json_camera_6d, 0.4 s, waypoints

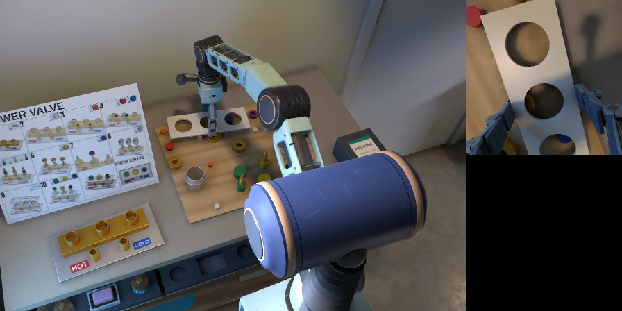R -77 -113 1524, -5 61 79, -22 -78 59, 89. Base. Camera 1193, 5 -61 -79
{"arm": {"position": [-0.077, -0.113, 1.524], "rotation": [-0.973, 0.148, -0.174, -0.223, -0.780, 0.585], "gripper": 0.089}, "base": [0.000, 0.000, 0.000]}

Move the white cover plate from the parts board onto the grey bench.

{"arm": {"position": [-0.065, -0.139, 1.494], "rotation": [-0.995, 0.044, -0.095, -0.092, -0.793, 0.603], "gripper": 0.080}, "base": [0.000, 0.000, 0.000]}
